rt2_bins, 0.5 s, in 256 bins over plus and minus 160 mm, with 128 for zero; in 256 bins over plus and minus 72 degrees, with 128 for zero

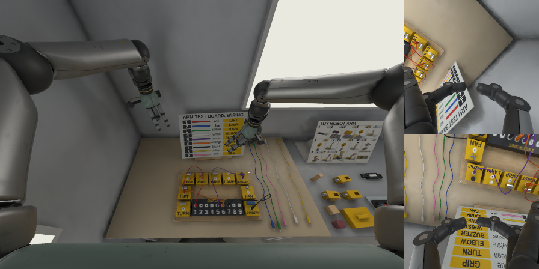R 558 -228 239, -4 -1 -100, -28 96 0, 16, tips 0 -18 129, 23 103 129, 0 16 130, -23 103 129. L 659 240 339, 0 -1 -100, 82 57 0, 16, tips 0 18 129, 23 -103 129, 0 -16 131, -23 -103 129. Base. Head 0 49. Camera 137 1 803, 66 0 -76, 0 -100 0

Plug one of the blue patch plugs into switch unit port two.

0 33 89 110 126 142 137 222 128 128 128 128 128 128 128 128 128 128 128 128 128 127 128 128 128 128 222 128 128 128 128 128 128 128 128 128 128 128 128 128 128 128 128 128
